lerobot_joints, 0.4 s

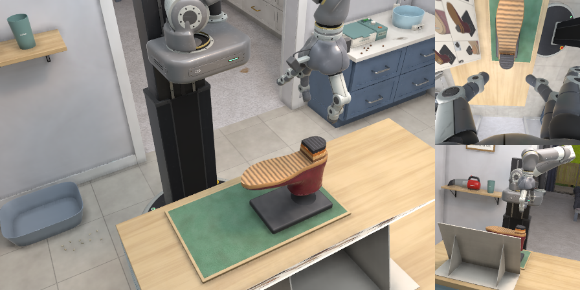R joints -72 59 -92 108 29 99 118, 541 106 338, 0 0 -100, -100 6 0, 78, tips 0 -51 176, 30 122 160, 0 50 178, -30 125 157. Torso joints 879. Camera 1162 -502 909, -69 36 -63, 50 86 -5
{"j1.pos": -72.0, "j2.pos": 58.5, "j3.pos": -92.0, "j4.pos": 108.3, "j5.pos": 29.1, "j6.pos": 98.9, "j7.pos": 118.4, "grip.pos": 51, "thumb_x.pos": 0.0, "thumb_y.pos": -51.3, "thumb_z.pos": 175.7, "index_x.pos": 30.3, "index_y.pos": 121.8, "index_z.pos": 159.6, "middle_x.pos": 0.0, "middle_y.pos": 49.8, "middle_z.pos": 178.0, "ring_x.pos": -30.3, "ring_y.pos": 124.6, "ring_z.pos": 157.0, "t1.pos": 879.3}

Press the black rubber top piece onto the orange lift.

{"done": true}
